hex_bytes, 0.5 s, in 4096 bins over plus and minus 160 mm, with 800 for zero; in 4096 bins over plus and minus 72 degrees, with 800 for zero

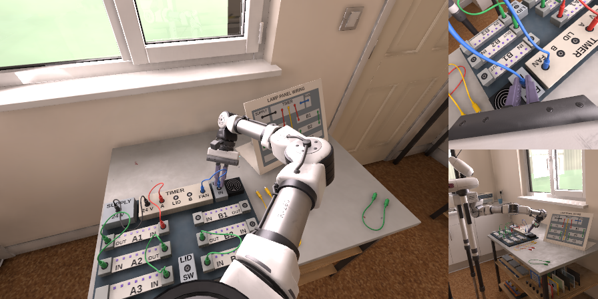R -18 587 442, -16 72 -67, -97 0 24, 11. Base. Camera 656, 0 69 72, 100 0 0

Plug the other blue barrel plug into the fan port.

7F97FD819800800800FF5800800800
